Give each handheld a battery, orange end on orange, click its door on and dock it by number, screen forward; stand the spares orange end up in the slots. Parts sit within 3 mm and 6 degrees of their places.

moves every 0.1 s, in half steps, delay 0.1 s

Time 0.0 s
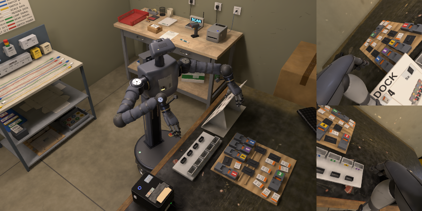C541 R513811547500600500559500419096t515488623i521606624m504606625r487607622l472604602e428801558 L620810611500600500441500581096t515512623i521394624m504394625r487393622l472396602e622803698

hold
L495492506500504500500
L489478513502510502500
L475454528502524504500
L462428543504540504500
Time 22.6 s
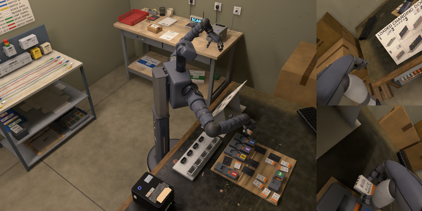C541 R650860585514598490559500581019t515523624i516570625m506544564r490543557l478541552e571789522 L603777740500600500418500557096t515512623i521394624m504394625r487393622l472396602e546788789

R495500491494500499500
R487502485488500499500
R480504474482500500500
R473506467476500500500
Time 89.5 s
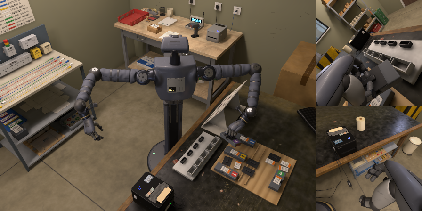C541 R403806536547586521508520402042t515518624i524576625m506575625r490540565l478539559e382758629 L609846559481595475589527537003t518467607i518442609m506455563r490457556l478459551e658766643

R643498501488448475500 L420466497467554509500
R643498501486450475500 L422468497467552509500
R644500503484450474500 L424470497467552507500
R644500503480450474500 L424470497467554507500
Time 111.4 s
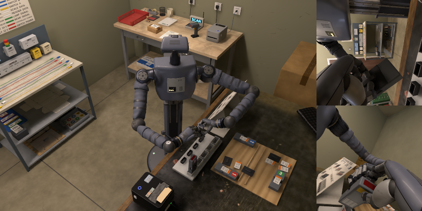C541 R546818546556560557558422524021t515527624i524564625m506564625r490540562l479539556e455820567 L556829556430565470549513414004t519467607i518443609m506455563r490457556l478458551e650788607

Lt500504501i499496500
Rt505537484r500501497l500501498 Lt500505501i499496500
R500498500 Lt499508499i499491499m500501505r500502503l501502504
R500498498500506502500 L506494505t498505499i499493499m500500506r500501503l501501503
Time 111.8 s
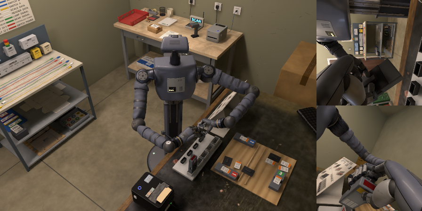C541 R546818546556560557558422524021t515527624i524564625m506563625r490540559l479540553e455820567 L556829556430565470549513414010t519471608i518439609m506455563r490457556l478458551e650788607

R500498496497514506500r499501498l500501499 L513488507500498498500t499502499m500500506r500502507l501502506
R501498492495526512500e459498506 L530480505504494498500t499498500i500499500m500500506r500500504l500500503
R503498488491536515500 L546478500508486499500m500501505r500500504l500500502
R504502482488546521500r500502499l500501499 L564486486516472497500r500500502l500500502
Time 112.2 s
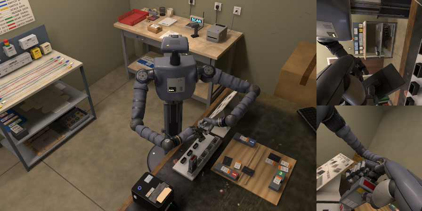C541 R546818545559564550564426520021t515527624i524563625m506563625r490542557l478541552e450820568 L559826557431566469551514415017t517475607i517432608m506455570r490459562l478461556e651786609

R506506482488552525500 L577500469527456494500r500500502
R506508480486556525500 L587518450535444493500m500500501e515476535
R506510480486556525500 L590532438537436491500r500501501l501500501
R506508480486552523500 L586540435537436491500r500501501l501500501
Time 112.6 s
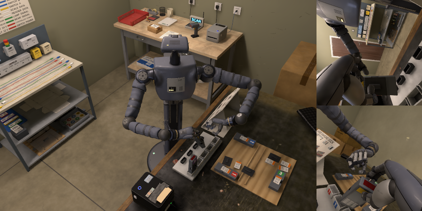C541 R548820540559578521580440500021t515527624i524563625m506563625r490543556l478542551e438818570 L576827550443574463574525437015t517474607i517432608m506456574r490459565l478461558e655781618

R508506481488548521500e474456482 L580542439535440493500
R510508483488546521500 L578544441533440493500r500500501
R510512483486546521500 L580546441535440491500
R510514483486546521500 L582548437537438491500
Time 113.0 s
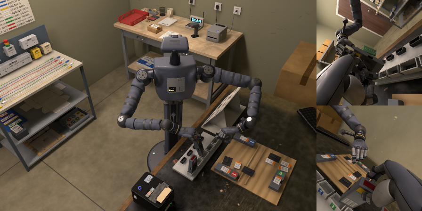C541 R549823535547588494585453475021t515527624i524563625m506563625r490543556l478542551e432810567 L594836537465586464594532484015t517474607i517432608m506456574r490460566l479461559e655781619

R510514483488546521500 L586554431537434491500
R508512483490540517500 L589560428539432489500e487504461
R505508486493530513500 L591564426539432489500e481504444
R503506492495518508500 L589566428537434489500
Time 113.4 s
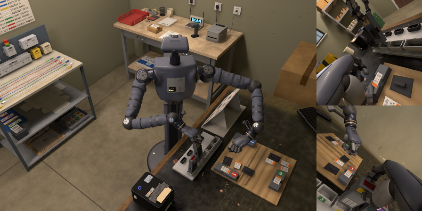C541 R550826530529592474579461453021t515527624i524563625m506563625r490543556l478542551e441816567 L614848523484596479590523537015t517474607i517432608m506456574r490460566l479461559e654782613

L578566437533440491500
L563556449527452492500
L543538466519466494500
L524522478510480495500
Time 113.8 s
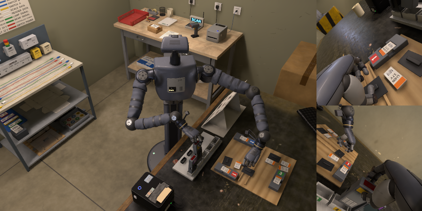C541 R550827529524592470576463447021t515527624i524563625m506563625r490543556l478542551e444818567 L631862511494600499566505575015t517474607i517432608m506456574r490460566l479461559e647785600

L509508491
hold
hold
hold
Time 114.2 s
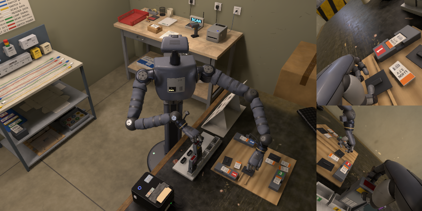C541 R550827529524592470576463447021t515527624i524563625m506563625r490543556l478542551e444818567 L635864508496600504559500581015t517474607i517432608m506456574r490460566l479461559e645787597

hold
hold
hold
L498500500
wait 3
R500506502498498498500
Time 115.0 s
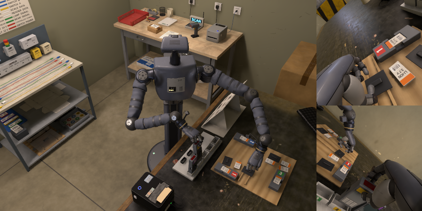C541 R550827529524592470576463447021t515527624i524563625m506563625r490543556l478542551e444818567 L634864508496600503559500581015t517474607i517432608m506456574r490460566l479461559e645787596

R500514504498494496500
R498518504
R498514504500498498500
R497508508
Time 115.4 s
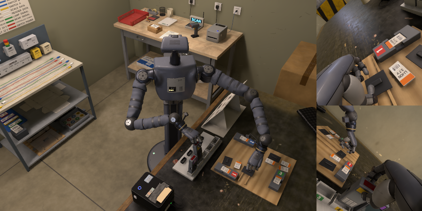C541 R550830529527592470577461449021t515527624i524563625m506563625r490543556l478542551e443819569 L634864508496600503559500581015t517474607i517432608m506456574r490460566l479461559e645787596

R499502512
R497500514
R497500512t503537484
R504502498508500505500
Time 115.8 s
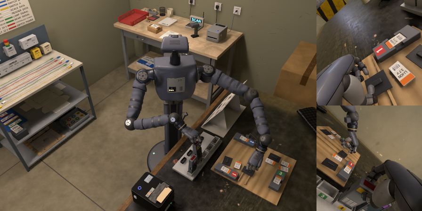C541 R550831532527592470577461450021t515527624i524563625m506563625r490543556l478542551e442820570 L634865508496600503559500581015t517474607i517432608m506456574r490460566l479461559e645787596

R514504483517502512500
R519506470521502514500
R519508468523502512500
R515508467521500510500
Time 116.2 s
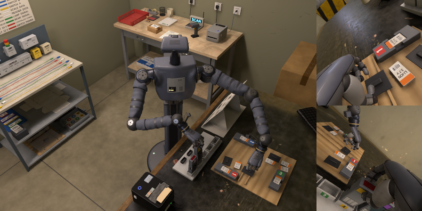C541 R553833528520596481579473445021t515527624i524563625m506563625r490543556l478542551e447817566 L634865508496600503559500581015t517474607i517432608m506456574r490460566l479461559e645787596

R511506469519500510500
R506502480
hold
hold
